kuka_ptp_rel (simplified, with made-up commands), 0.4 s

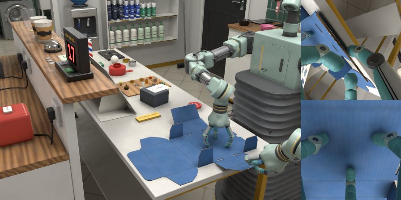R joints 82 1 -93 84 -130 103 173, 466 84 797, 1 1 -100, 53 85 1, 73, tips 0 -45 146, 38 21 146, -39 22 146. L joints 56 62 -55 83 -98 99 73, 484 327 832, -2 -63 -77, 2 77 -63, 10, tips 0 1 147, 17 -9 108, -17 -10 108. Torso joints 285. Base. Camera 1259 971 1531, -43 -80 -42, -88 47 0

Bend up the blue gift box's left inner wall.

R: PTP_REL {A1 0.00, A2 -0.03, A3 -0.01, A4 -0.06, A5 0.01, A6 0.00, A7 -0.03}
R: GRIP(75.7)
R: SET_index({index_x 1.1, index_y 1.5, index_z 1.2})
L: PTP_REL {A1 -1.89, A2 -1.95, A3 0.52, A4 3.64, A5 -0.84, A6 -3.73, A7 5.60}
L: GRIP(10.4)
L: SET_thumb({thumb_x 0.0, thumb_y -1.0, thumb_z -0.8})
